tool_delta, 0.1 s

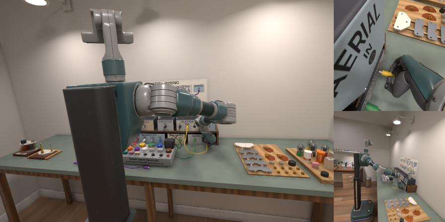R 261 503 1088, -24 84 48, 88 40 -25, 2, tips 16 35 105, 18 58 108, 6 45 62, -10 44 55, -22 42 51. Base. Camera 529, -1 21 98, 100 6 0

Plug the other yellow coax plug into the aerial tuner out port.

R504498501500500500498t504518490i504481487m500500500r500499500l501500500
